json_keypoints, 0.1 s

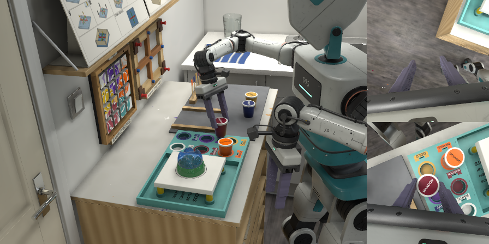R 391 -216 101, -17 25 -95, 84 54 -1, 56. L 382 359 177, 10 0 -100, 0 -100 0, 64. Base. Camera 758 1278 953, -13 -87 -48, -98 18 -6
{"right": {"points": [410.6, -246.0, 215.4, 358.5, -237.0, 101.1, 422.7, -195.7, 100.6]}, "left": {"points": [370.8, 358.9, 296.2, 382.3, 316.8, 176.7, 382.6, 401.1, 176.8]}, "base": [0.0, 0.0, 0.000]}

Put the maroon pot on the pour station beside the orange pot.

{"right": {"points": [454.3, -215.7, 216.5, 405.6, -204.8, 101.7, 465.8, -166.3, 102.0]}, "left": {"points": [371.0, 359.3, 295.7, 382.4, 317.1, 176.2, 382.7, 401.4, 176.2]}}
